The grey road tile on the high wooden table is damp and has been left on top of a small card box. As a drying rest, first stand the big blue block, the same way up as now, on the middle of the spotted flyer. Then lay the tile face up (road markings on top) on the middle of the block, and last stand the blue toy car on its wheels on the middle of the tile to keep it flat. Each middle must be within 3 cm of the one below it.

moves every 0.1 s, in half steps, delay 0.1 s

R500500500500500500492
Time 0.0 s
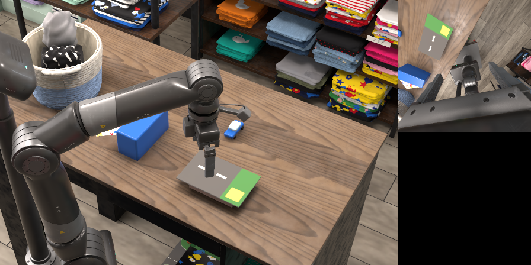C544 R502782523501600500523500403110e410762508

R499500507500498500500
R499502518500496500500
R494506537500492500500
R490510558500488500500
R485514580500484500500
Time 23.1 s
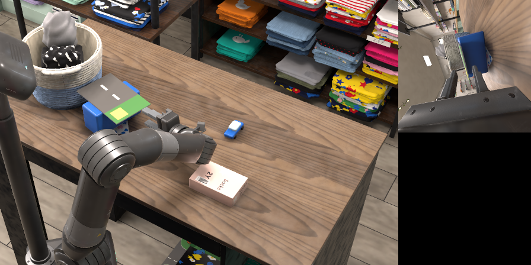C544 R462831610431518570513598488036e449764504

R557498511478494472530
R558500510477496471500
R557502511477496471500
R558502510475494471500
R560504510475494471500
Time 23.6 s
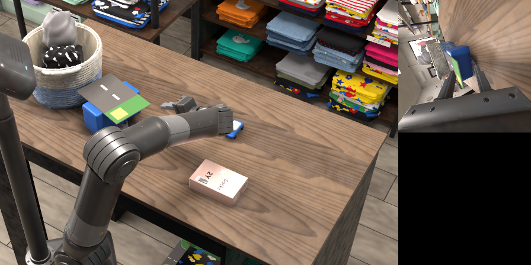C544 R477830613437549560539587470049e452765507

R558504510477496471500
R558506510477496471500
R560506510477494471500
R562508509477494471500
R562508509477496471500
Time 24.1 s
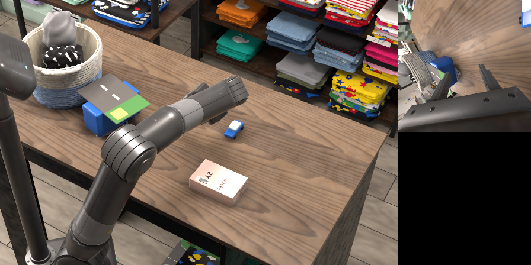C544 R493831616451576543562565456066e461768511

R560510510475496471500
R560512508475494471500
R560512508477494471500
R562512509477494471500
R562514509477494471500
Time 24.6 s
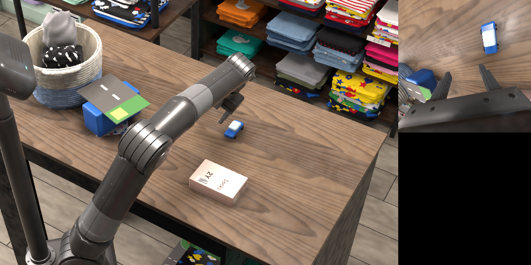C544 R510834618473594523578535449066e469772521

R560516508477496471500
R557516507478496472500
R548520506480496478500
R536522504484496483500
R520518502491496489500
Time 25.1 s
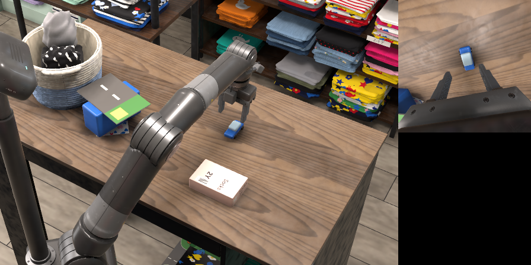C544 R525839620496600503585505448066e475777532

R511514500
R504506500498500496500
hold
R498500501500500500500
hold
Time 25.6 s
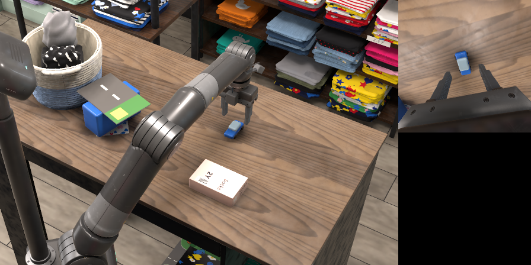C544 R527841620500600500586500449066e476778534

R500502500
R500508500
R500516500
R500530500
R501542502500500500460
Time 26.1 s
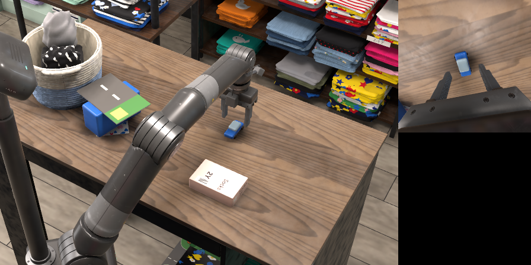C544 R527844620500600500586500449066e476778534

R498546501500500500460e514508496
R498542501500500500460
R500530500
R499514503
R500506500500500500460
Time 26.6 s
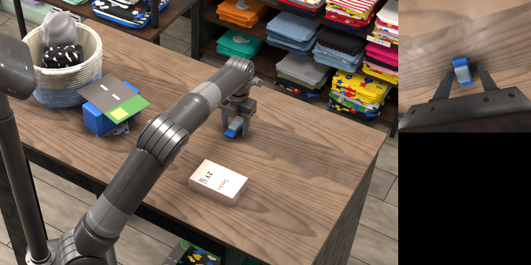C544 R527854620500600500586500449054e479779534

R500502500500500500460
R500500500500500500460
hold
hold
hold
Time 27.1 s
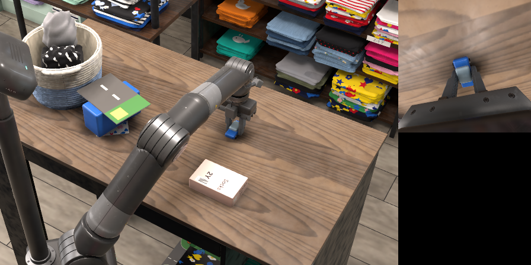C544 R527854620500600500586500449031e479779534

hold
R500490500
R498478501
R490460502
R476448504
R454442508
R433444511
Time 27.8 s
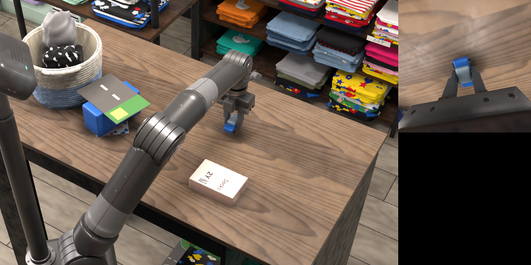C544 R525847621500600500586500449031e476777533

R414450512
R401456513
R394460516
R395462518
R396466515
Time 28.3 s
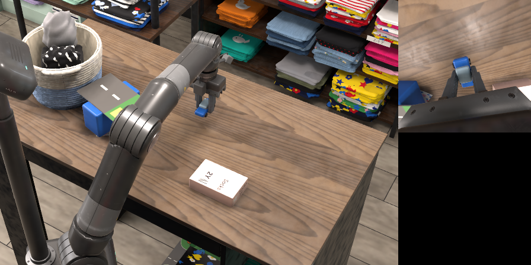C544 R501834624500600500586500449031e461770532

R394468516
R394472516
R392474517
R392476517e464490496
R392478517e469492498
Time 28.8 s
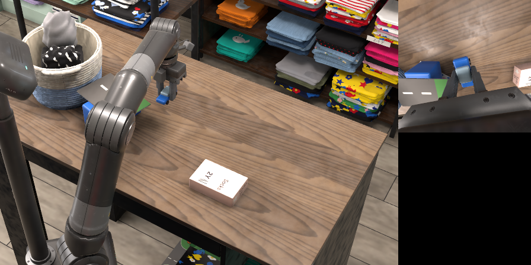C544 R472826628500600500586500449031e447765531

R391482515e471494499
R392486517e476496504
R403494516e483498505
R417504513e488500507
R443516509e493500505
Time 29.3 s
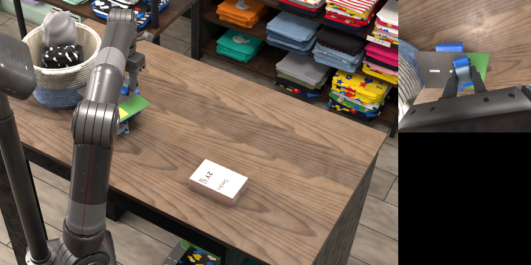C544 R443822631500600500586500449031e440764531

R467522505e499500503
R486522504500500500500e501500502
R496514502
R500508500
hold
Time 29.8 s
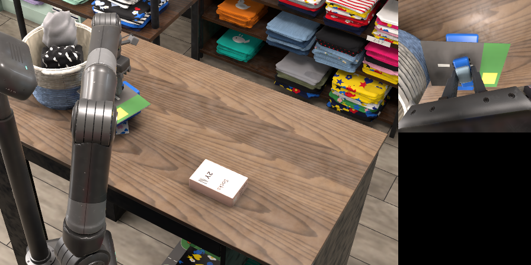C544 R434826633500600500586500449031e439764533

hold
hold
R500508500
R500516500
R501518502
R501514502500500500525
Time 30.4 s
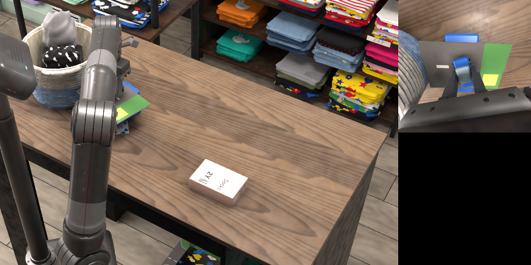C544 R434829632500600500586500449031e439764533

R500508500
hold
R500502500
hold
hold
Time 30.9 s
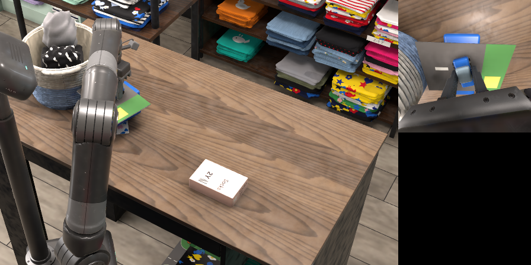C544 R434831633500600500586500449038e440764533

hold
hold
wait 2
R500492500500500500510
R500482500
R500466500
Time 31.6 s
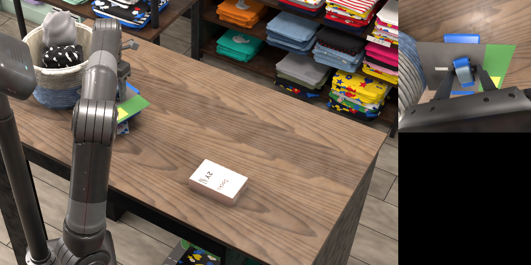C544 R434830633500600500586500449056e440764533

R500448500
R500428500
R501414502
R501412502
R500420500
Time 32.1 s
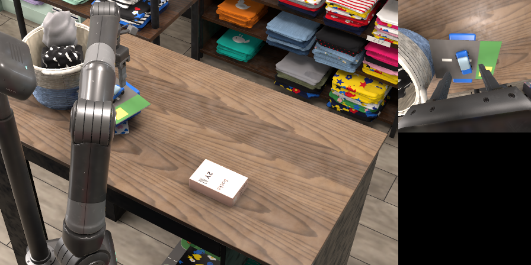C544 R434814633500600500586500449066e439764533

R500442500500500500500
R501466502
R503486501
hold
R500500500
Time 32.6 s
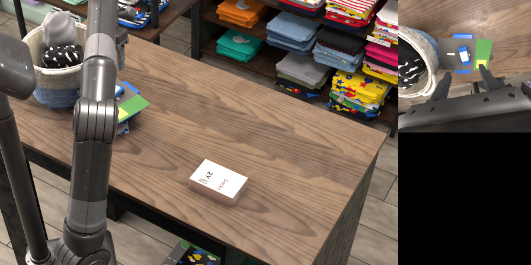C544 R434801633500600500586500449066e440765535

hold
hold
hold
hold
hold
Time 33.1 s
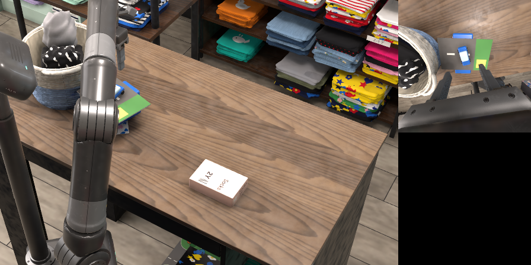C544 R434801633500600500586500449066e440765535

hold
hold
hold
hold
hold
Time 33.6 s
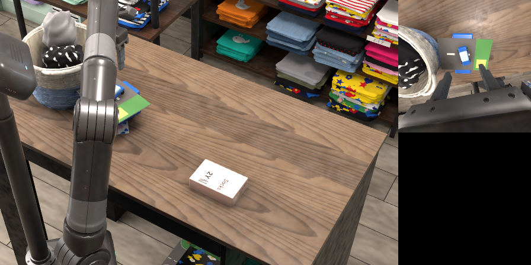C544 R434801633500600500586500449066e440765535

done
